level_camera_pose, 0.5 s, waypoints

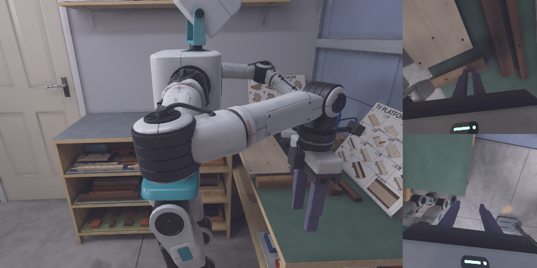R 219 369 451, 0 100 1, 4 1 -100, 60. L 347 479 832, 0 100 0, 98 0 -21, 14. Base. Camera 542, -1 36 93, 100 2 0
R555592363500600501504501400060 L587620458500600500598500479014 B500500500

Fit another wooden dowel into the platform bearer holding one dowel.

L587620458500600500598500479000
